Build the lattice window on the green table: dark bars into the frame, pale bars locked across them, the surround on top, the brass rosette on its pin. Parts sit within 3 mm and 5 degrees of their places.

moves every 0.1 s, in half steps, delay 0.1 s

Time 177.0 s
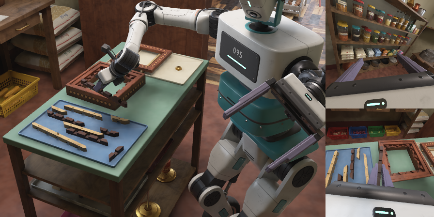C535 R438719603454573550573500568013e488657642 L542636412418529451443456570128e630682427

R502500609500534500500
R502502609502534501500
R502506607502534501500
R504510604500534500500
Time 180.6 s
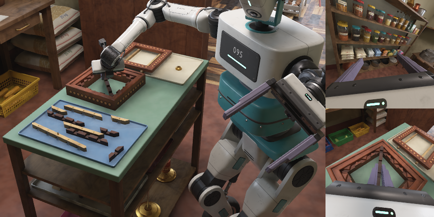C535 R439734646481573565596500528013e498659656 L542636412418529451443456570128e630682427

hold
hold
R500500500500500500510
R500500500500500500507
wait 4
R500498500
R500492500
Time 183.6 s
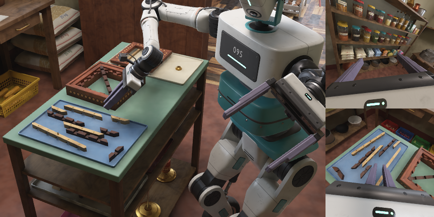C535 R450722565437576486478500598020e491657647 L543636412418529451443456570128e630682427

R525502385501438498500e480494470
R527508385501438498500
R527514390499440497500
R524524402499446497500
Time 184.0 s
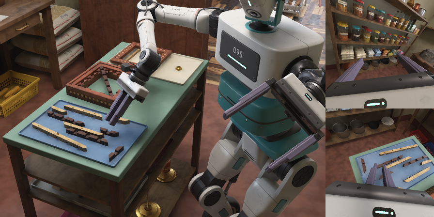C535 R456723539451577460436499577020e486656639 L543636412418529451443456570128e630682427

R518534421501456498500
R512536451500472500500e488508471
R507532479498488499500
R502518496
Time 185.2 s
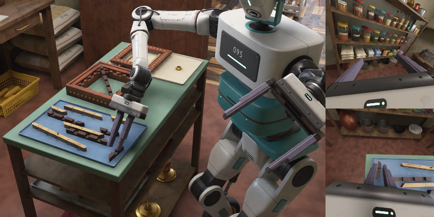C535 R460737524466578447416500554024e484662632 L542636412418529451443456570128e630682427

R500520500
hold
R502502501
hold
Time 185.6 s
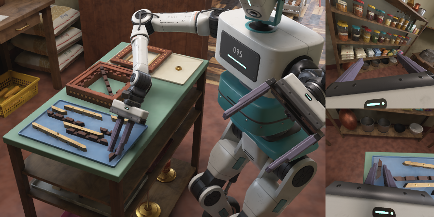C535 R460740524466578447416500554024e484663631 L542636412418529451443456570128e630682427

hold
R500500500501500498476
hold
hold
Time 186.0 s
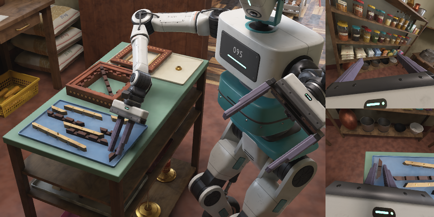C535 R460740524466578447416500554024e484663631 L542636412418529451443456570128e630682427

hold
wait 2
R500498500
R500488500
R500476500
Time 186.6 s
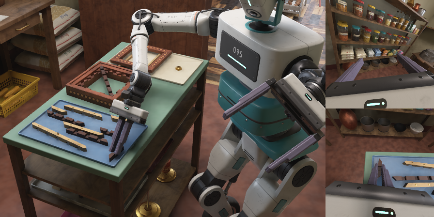C535 R460740524466578447416500554013e484663631 L542636412418529451443456570128e630682427

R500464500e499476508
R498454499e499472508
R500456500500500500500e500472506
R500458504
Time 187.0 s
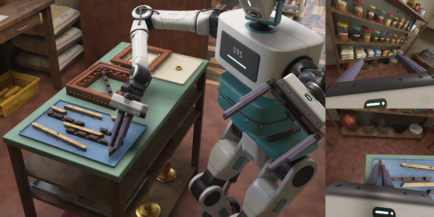C535 R460730524466578447416500554014e483657633 L542636412418529451443456570128e630682427

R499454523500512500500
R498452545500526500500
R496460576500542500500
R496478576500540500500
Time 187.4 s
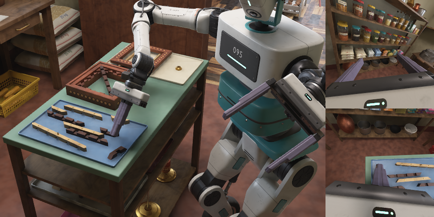C535 R459720535457578454428500569000e486654639 L543636412418529451443456570128e630682427

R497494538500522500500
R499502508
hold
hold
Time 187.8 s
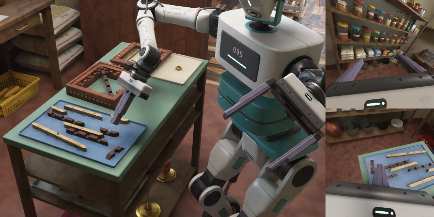C535 R459720540453578459435501576000e488655642 L542636412418529451443456570128e630682427

R499504497502498496500
R497508492507498490500
R497514488511494483500
R496518483516492478500
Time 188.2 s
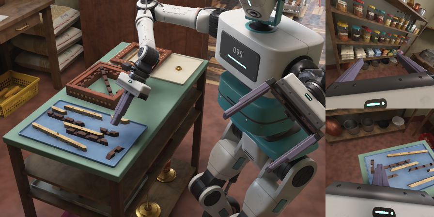C535 R459721539458582461434501575000e486654638 L543636412418529451443456570128e630682427

R493520482516492477500
R493522480519490475500
R493522480520490474500
R493520480520490474500
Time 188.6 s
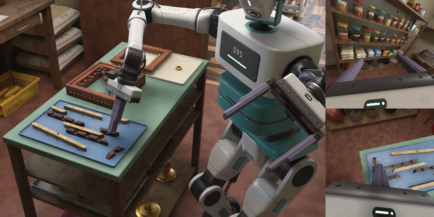C535 R457726534476593470429504570000e481652627 L543636412418529451443456570128e630682427

R494520482522488474500
R494522482522488474500
R494522482520490478500
R495524485517492481500
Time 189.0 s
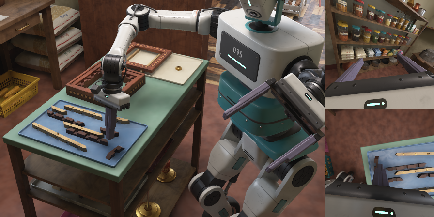C535 R456730530498599485424508565000e478653610 L543636412418529451443456570128e630682427

R496522490513494486500
R496520494508496491500
R498512499
hold
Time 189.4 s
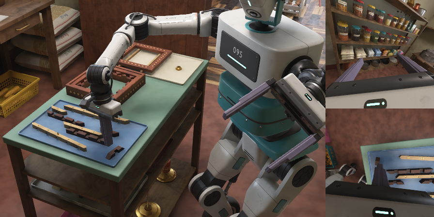C535 R455735528509599493423511562000e478656601 L542636412418529451443456570128e630682427

hold
hold
R498520499502498501500
R498536499
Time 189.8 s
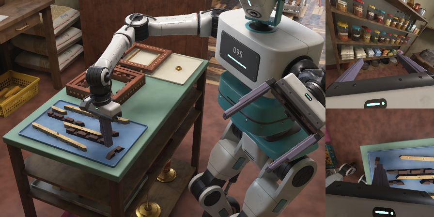C535 R455735528508599493423510562000e478656601 L543636412418529451443456570128e630682427

R498532499
R499518497
R500508500
hold
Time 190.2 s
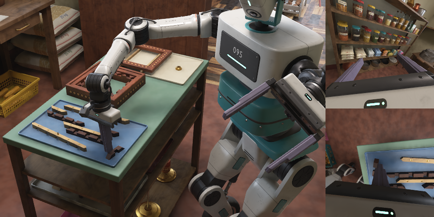C535 R455741528508600494422510562000e478659600 L543636412418529451443456570128e630682427

R498504504
R495504507
R492504508
R492504508
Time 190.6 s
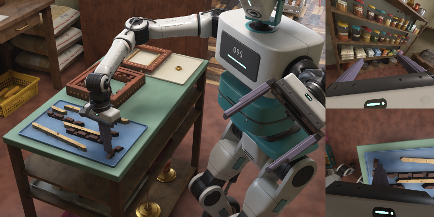C535 R454741529508600494422510562000e478659600 L543636412418529451443456570128e630682427

R493506506
R493504506
R495502507
R493500506
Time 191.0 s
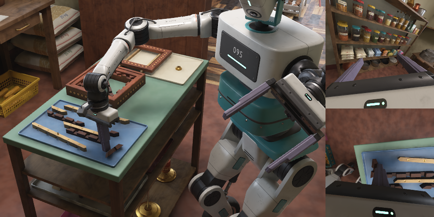C535 R452742530508600494422510562000e478659601 L542636412418529451443456570128e630682427

R493500506
R493498506
R491496505
R491490505
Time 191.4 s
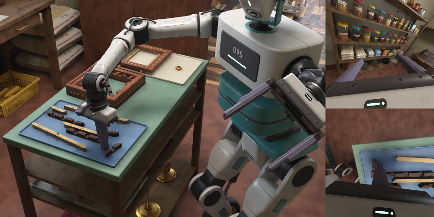C535 R451741531508600494422510562000e478659601 L542636412418529451443456570128e630682427

R494470504
R497454503e499470508
R500466500
hold
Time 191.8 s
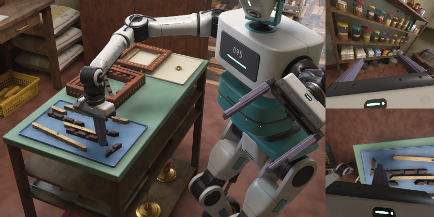C535 R450734532508600494422510562000e478655602 L543636412418529451443456570128e630682427

hold
hold
R500492500498500504524
R503484499494502508500
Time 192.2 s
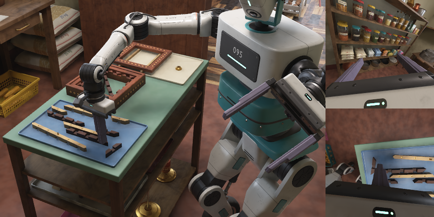C535 R450734532508600494422510562000e478654603 L542636412418529451443456570128e630682427

R505482498487502514500
R506488496481502520500
R509492495477504523500
R511494494476504525500
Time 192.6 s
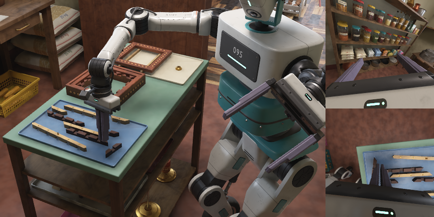C535 R451731531495598483422506562024e479652615 L542636412418529451443456570128e630682427

R511496494476502525500
R510498496476502525500
R510498496476502525500
R513498495476500525500
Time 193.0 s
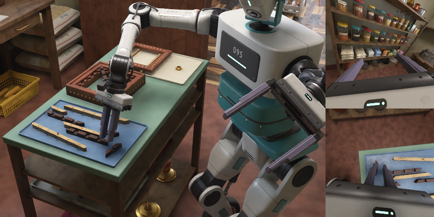C535 R453730530475591466423502563024e481654627 L542636412418529451443456570128e630682427

R511500494477500523500
R510504496481500520500
R505508498485500515500
R503510499492500509500
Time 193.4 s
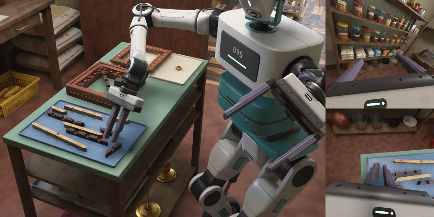C535 R456730529461579453422500563024e484659635 L542636412418529451443456570128e630682427

R503506499496500505500
hold
hold
hold
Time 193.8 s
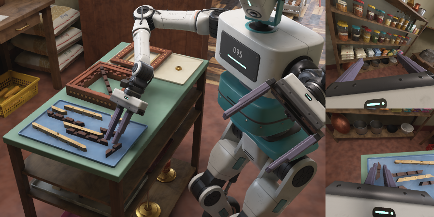C535 R457731529459576450423499563024e485661635 L543636412418529451443456570128e630682427

R500512500501500498500
R502524501502500494500e497500492
R502534501e497506488
R500534500e499512493
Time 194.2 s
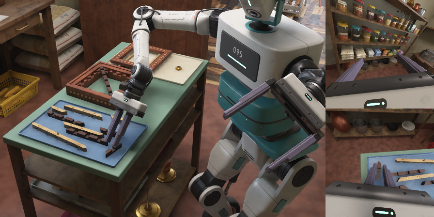C535 R457736529460578451423500563024e484661634 L543636412418529451443456570128e630682427

R500530500
R500518500
R500510500
hold
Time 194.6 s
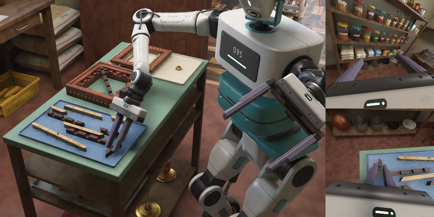C535 R457741529461578451422500563024e484664633 L542636412418529451443456570128e630682427

hold
hold
R500500500500500500476
hold
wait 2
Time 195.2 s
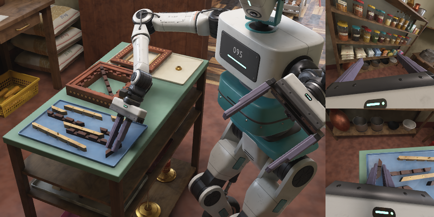C535 R457741529461578451422500563014e485664633 L542636412418529451443456570128e630682427

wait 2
R500494500
R500482500
R500468500
R502458501
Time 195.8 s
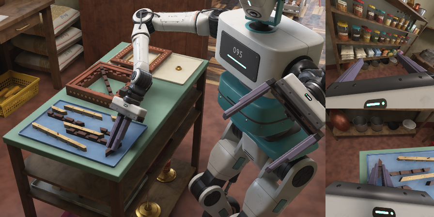C535 R457738529460578451423500563014e485662634 L542636412418529451443456570128e630682427

R500454500
R500456500
R500456511500506500500
R499454532500518500500e507478518
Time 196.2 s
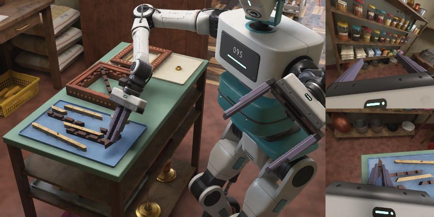C535 R457728529460578451423500564014e485658636 L542636412418529451443456570128e630682427

R498458560500532500500e514480530
R499470589500548500500e519488538
R500482607500558500500
R499490615502560501500
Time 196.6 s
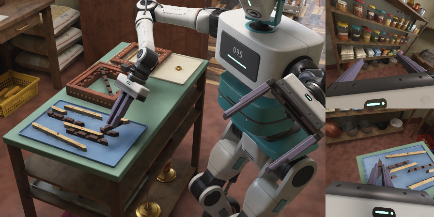C535 R457720545448578464444501583014e489655644 L542636412418529451443456570128e630682427

R500496617502562501500
R503500616502562501500
R505502617503562499500e516498524
R505502617501562498500e518498523
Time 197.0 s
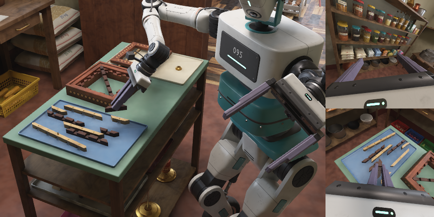C535 R457719570437577491487500599014e494656651 L542636412418529451443456570128e630682427

R507502618500564500500e520500526
R508502619502562501500e521498526
R508502619503562499500
R511502618503562499500
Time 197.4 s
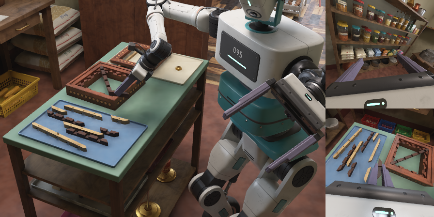C535 R459719596440578520533501594014e499655658 L542636412418529451443456570128e630682427

R514500617502562501500
R513500614500562500500
R513504612500562500500
R516508611500560500500
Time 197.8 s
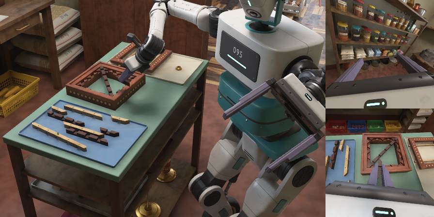C535 R462719622457578545573501569014e507655665 L543636412418529451443456570128e630682427

R515514604503556499500
R513524592503550499500
R511532567500538500500
R506532537500520500500
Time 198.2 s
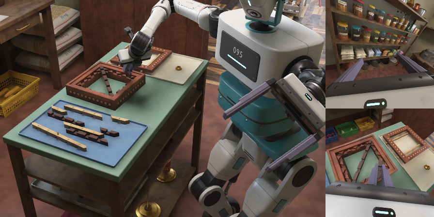C535 R465723643479578559594500534014e513655669 L542636412418529451443456570128e630682427

R503524514500508500500
hold
R498502499
hold
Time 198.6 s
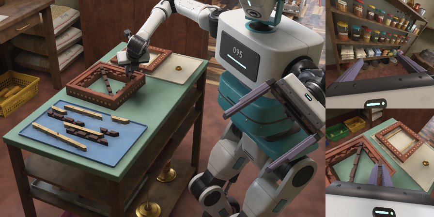C535 R466728647483578560596500528014e513655669 L542636412418529451443456570128e630682427

hold
R497506501
R495512502499500502500
R496514500
R498514499
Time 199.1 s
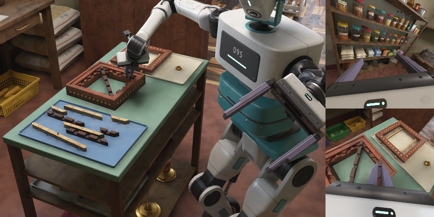C535 R465729647482578560596501528014e513655669 L542636412418529451443456570128e630682427

R502514501500498500500
R506512502
R506512502
R502514501
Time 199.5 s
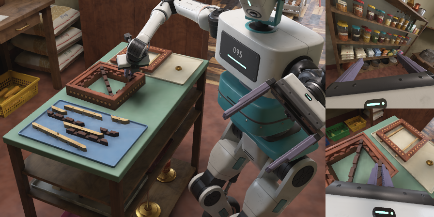C535 R465732647481578560596501529014e513656669 L543636412418529451443456570128e630682427

R498516499
R498516499
hold
hold
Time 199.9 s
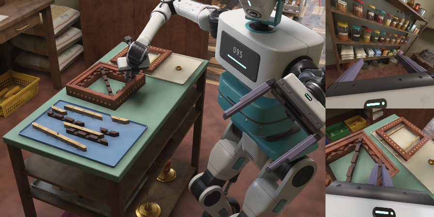C535 R465735647481578560596501529014e512656668 L543636412418529451443456570128e630682427

R500508500
hold
R500502500500500500500
hold
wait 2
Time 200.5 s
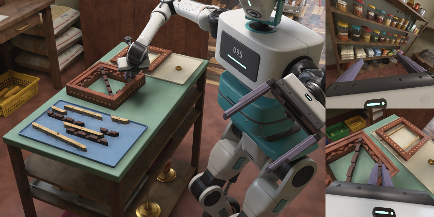C535 R465735647481578560596501529014e512656668 L542636412418529451443456570128e630682427

R500500500
hold
hold
hold
R500500500500500500510
R500500500500500500505
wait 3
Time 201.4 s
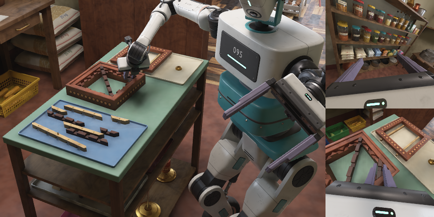C535 R465735647481578560596501529018e512656668 L543636412418529451443456570128e630682427

hold
hold
R500496500
R500488500
R500474500
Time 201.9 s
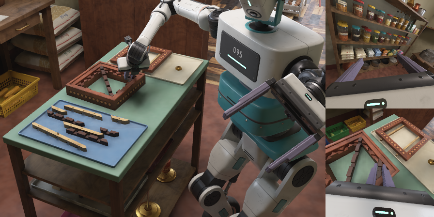C535 R465733647481577560596501529019e512656668 L542636412418529451443456570128e630682427

R500460500
R488456488500496500500
R467462466502488501500
R445472446504482502500
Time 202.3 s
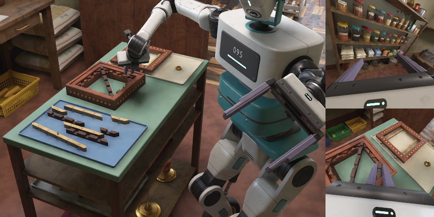C535 R463725645480578560595501531019e511655668 L543636412418529451443456570128e630682427

R429482431504476500500
R420490423504474502500
R419496420504472502500
R417498419503470503500e450504444
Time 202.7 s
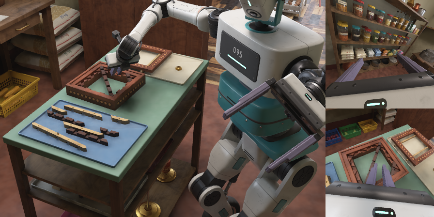C535 R447722630469576558588500548019e498658656 L542636412418529451443456570128e630682427

R417500419503470503500e453500441
R420500418503472503500
R420500418503472503500
R420498418502470505500
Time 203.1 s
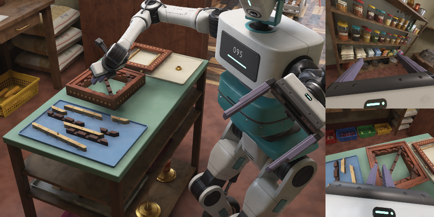C535 R429722612456574551576500565019e488659643 L542636412418529451443456570128e630682427

R420500418502470505500
R420504418502472505500
R420508418503472503500e476502438
R425520425503472503500e481504442
